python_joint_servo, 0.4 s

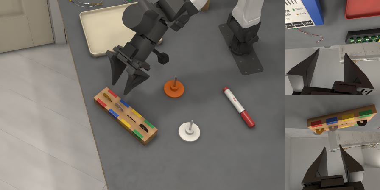R joints 11 -1 123 7 75 -13, 461 -188 101, 69 39 -61, -51 86 -2, 40. L joints 4 -37 137 38 91 -15, 305 297 122, 67 -3 -74, 25 95 18, 75. Camera 641 468 1106, -19 -51 -84, -96 28 4
right.servo_j([0.192, -0.011, 2.152, 0.115, 1.317, -0.229])
right.gripper.move(0.040)
left.servo_j([0.069, -0.648, 2.396, 0.656, 1.584, -0.258])
left.gripper.move(0.075)

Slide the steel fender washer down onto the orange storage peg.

right.servo_j([0.207, 0.059, 2.155, 0.060, 1.317, -0.217])
